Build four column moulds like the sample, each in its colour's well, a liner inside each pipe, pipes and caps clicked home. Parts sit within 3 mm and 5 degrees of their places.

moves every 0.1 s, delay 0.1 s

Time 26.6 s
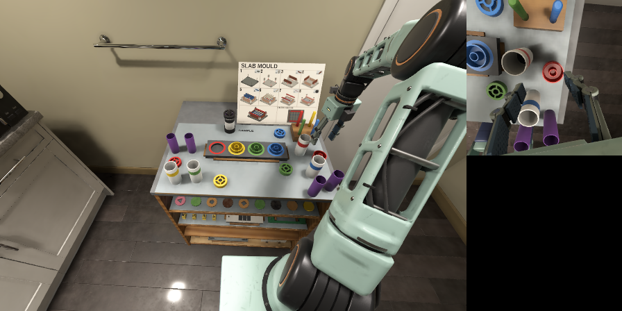C550 R590633388499600502595500530074e567521313

R510530499
R504524500500500499500
R501519500
R500511500
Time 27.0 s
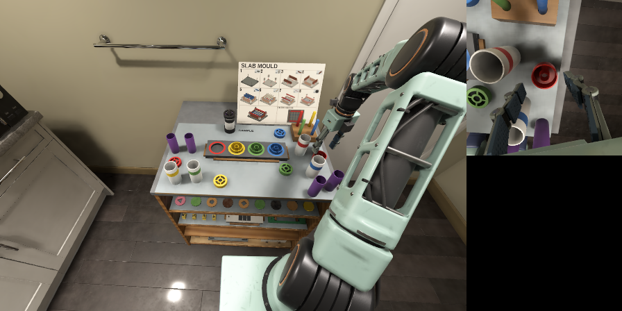C550 R596647387500600500595500531074e571528317

hold
hold
hold
hold
R500508500
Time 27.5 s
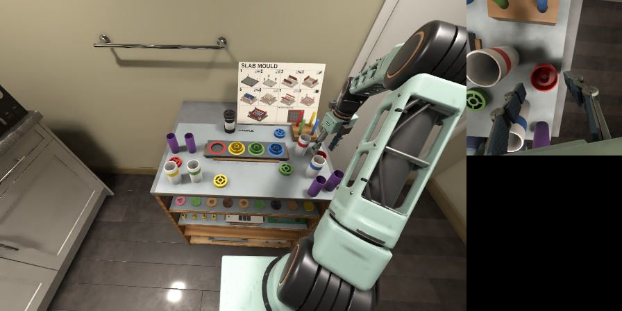C550 R596648387500600501595500531074e572529318

R500516500
R501519500499500500500
R500518499499500500480
R500511500
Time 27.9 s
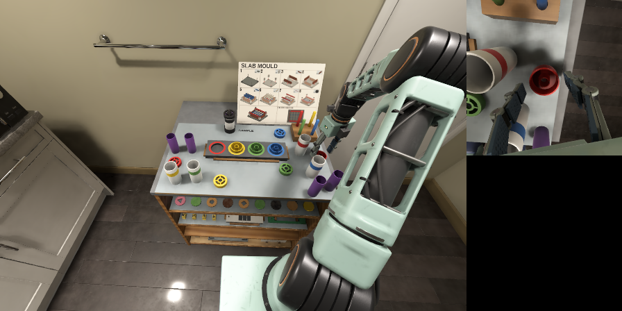C550 R596654387500600500595500531074e572532320

R500505500
hold
hold
R500488500
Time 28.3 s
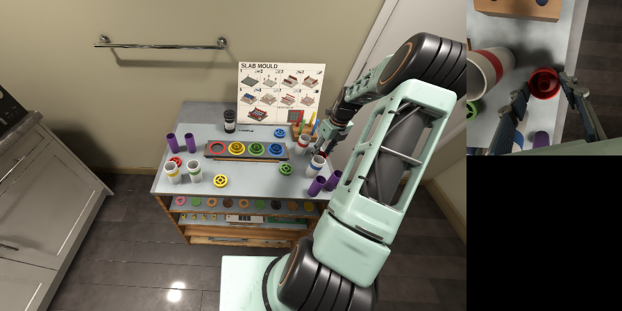C550 R596657387500600500595500531056e573533322

R500474500
R500462500
R499456500
R495450501
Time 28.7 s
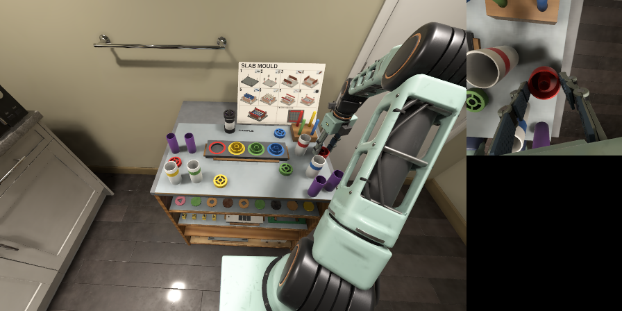C550 R596647387500600500595500531056e571528318

R487450502
R472460503
R458474504
R448487505
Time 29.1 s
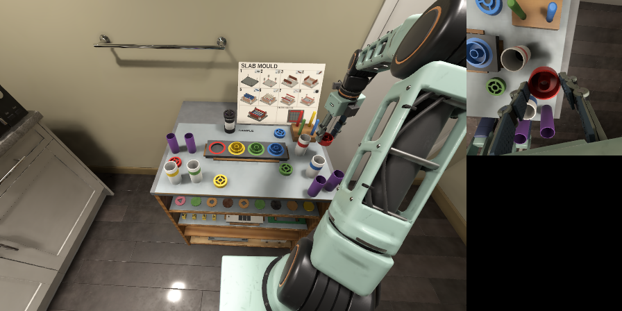C550 R590627388500600500595500531056e565520312

R447496506
R446500506
R445501505
R444500506
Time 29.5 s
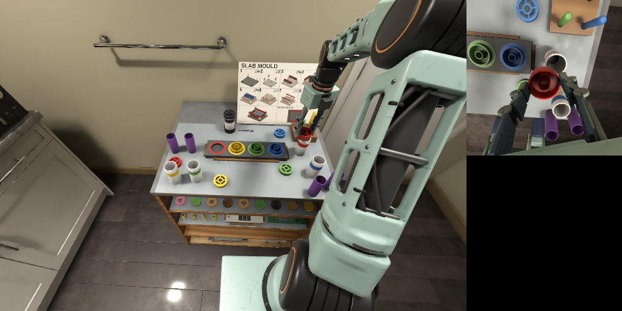C550 R567624390500600500595500531056e555516311

R445500506
R446500506
R446500506
R445500506500501501500
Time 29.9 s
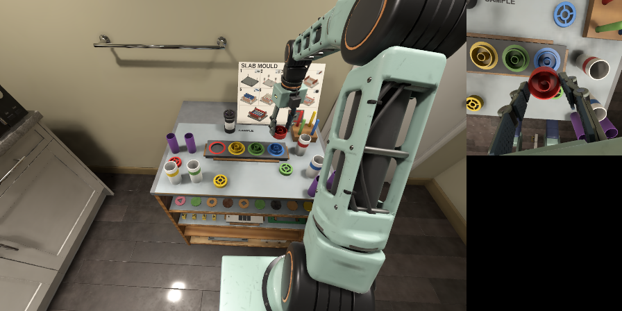C550 R546624391500600500595500531056e546515313

R444500505
R446500505
R445500506
R446502506
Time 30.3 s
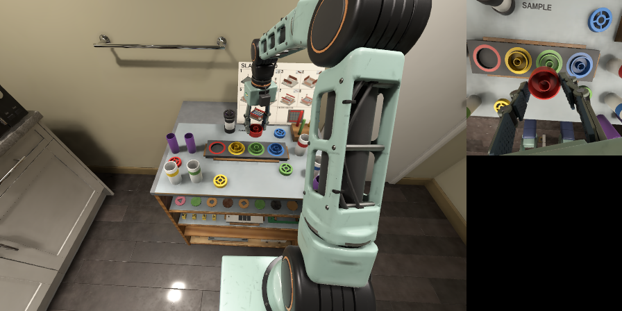C550 R518624394500600499595500530056e536517317

R446505506e480512513
R447513505e479516515
R451521505e477519516
R460528504e479520516
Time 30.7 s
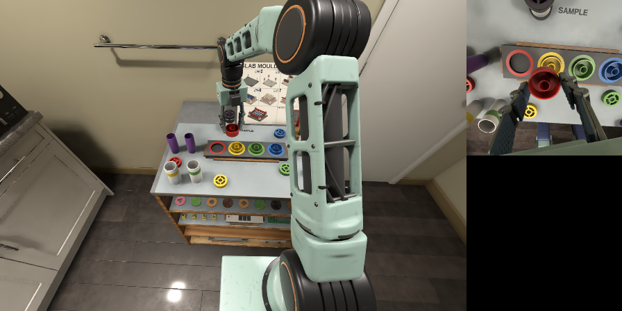C550 R495626396500600499595500530056e527522322

R471533504
R483534502
R491532501
R496526500
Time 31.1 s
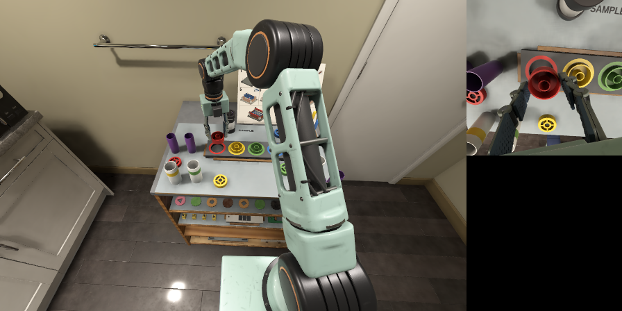C550 R481640397500600499595500530056e519531329

R498520500
R499510500
hold
hold
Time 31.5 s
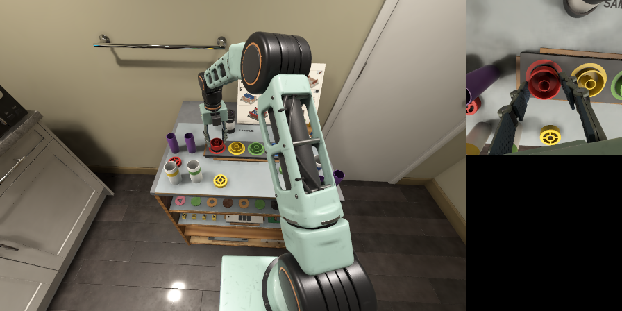C550 R480649397500600499595501530056e517535331

hold
R501504500
R501509500
R500513500
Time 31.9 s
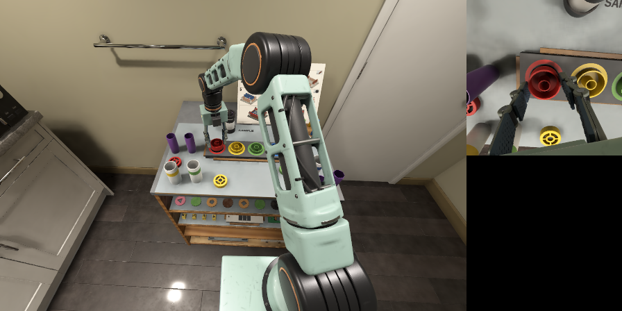C550 R480649397499600499595501530056e517535332

R500513501
R500508501
hold
hold
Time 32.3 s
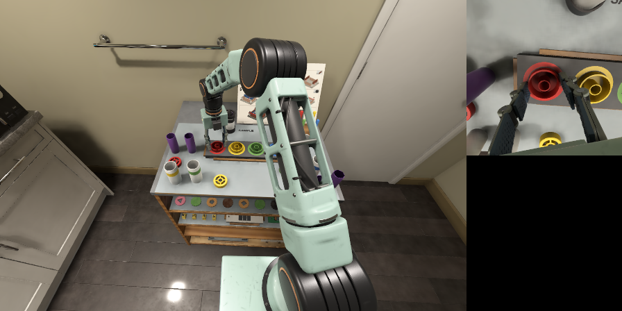C550 R480654398499600499595501530056e517537333

R500501500500500500512
hold
hold
hold
hold
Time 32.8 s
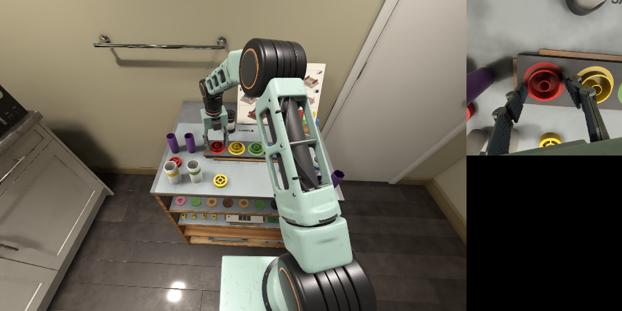C550 R480654398499600499595501530069e517538333

hold
R500489500
R499477500500499500500
R496466500501497500500
R491463499501495500496
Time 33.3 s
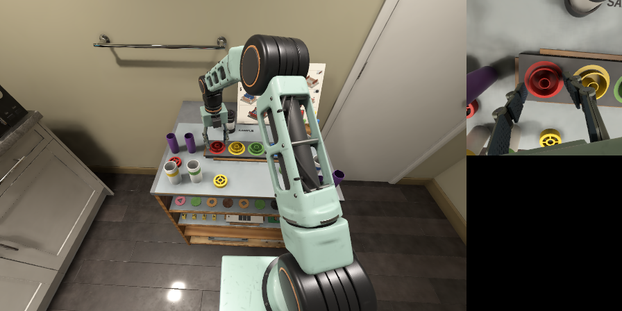C550 R480650398499600500595501531069e517535332

R480463499501493501500
R469465500502492501494
R459473501502491501500
R454484500502490501497
